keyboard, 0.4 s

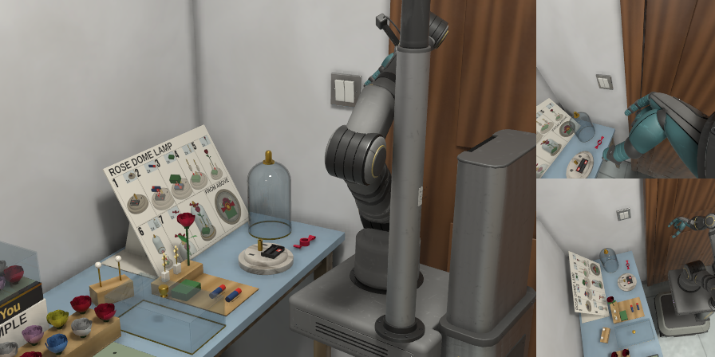R 224 371 1561, -64 70 33, 55 11 83, 43, tips 12 1 104, 13 77 106, 5 37 62. Base. Camera 867, -1 35 94, 100 2 0

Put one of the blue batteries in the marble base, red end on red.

> a47 f12 s1 k3 q15 l4
